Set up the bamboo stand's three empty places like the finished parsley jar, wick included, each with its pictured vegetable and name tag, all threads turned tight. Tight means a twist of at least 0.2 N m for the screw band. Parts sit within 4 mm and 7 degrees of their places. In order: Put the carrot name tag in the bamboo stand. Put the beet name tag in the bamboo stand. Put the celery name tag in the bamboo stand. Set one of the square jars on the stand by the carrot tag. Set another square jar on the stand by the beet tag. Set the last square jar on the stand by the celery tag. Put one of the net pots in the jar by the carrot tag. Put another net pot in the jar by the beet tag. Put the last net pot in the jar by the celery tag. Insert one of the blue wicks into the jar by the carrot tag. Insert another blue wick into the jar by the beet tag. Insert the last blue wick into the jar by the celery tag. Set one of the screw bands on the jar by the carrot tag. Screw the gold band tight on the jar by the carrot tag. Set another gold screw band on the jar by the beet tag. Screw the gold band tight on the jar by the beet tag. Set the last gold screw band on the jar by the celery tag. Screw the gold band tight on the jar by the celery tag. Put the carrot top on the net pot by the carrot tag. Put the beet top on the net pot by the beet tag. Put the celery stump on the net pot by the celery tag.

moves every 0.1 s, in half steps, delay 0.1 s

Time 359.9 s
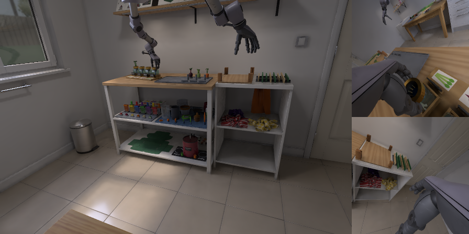C522 R597521532500600500584500554096t515488623i526605624m505606625r484606622l460602603e521432476 L447562744500600500438500578063t516493624i524414626m505414625r489460564l473462558e421467702

Ll500500501
Lt500501500i500499500m500499500
L501486502t500503500i500497500m500497500
L500468500
L496452502
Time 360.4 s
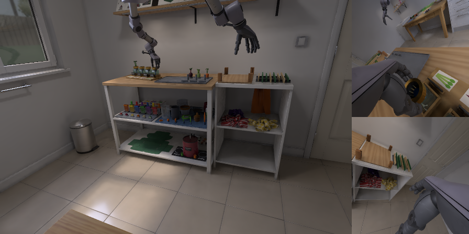C522 R598521532500600500584500554096t515488623i526605624m505606625r484606622l460602603e521432476 L447560744500600500438500578066t515494624i524412626m505412625r489460566l473462560e419467702

L499446498
L502452499
L499466498
L500482500
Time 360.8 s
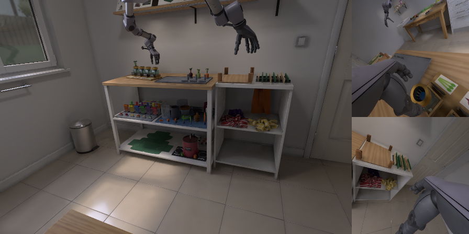C522 R597521532500600500584500554096t515488623i526605624m505606625r484606622l460602603e521432476 L447550744500600500438500578068t515495624i524412626m505412625r489460566l473462560e406464701

hold
hold
hold
B502499499
B510493494
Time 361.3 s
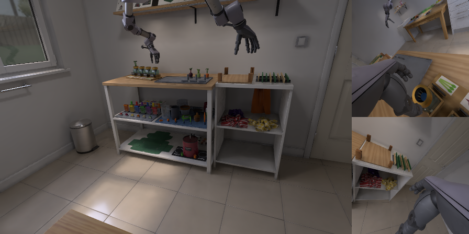C522 R597521532500600500584500554096t515488623i526605624m505606625r484606622l460602603e521432476 L447548744500600500438500578068t515495624i524412626m505412625r489460566l473462560e404463701

B523484485
B534476478
L506500499 B540472475
B537474477
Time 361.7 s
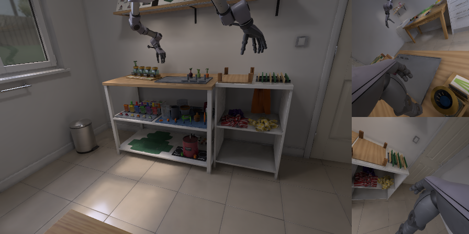C522 R607521525500600500587500550096t515488623i526605624m505606625r484606622l460602603e526432473 L466548744501600500441501581068t515495624i524412626m505412625r489460566l473462560e418463703

B528480482
B513491491
hold
hold
